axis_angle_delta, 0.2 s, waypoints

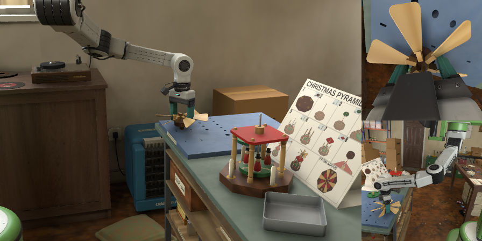R 662 412 58, 0 0 -100, 81 -58 0, 72. Base. Camera 752 -1243 571, -5 95 -30, 100 6 1

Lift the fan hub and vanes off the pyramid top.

position: 0.0 0.0 0.0; rotation: -0.99 0.07 -0.10 0.2; gripper: 9.4
base: 0.0 0.0 0.0
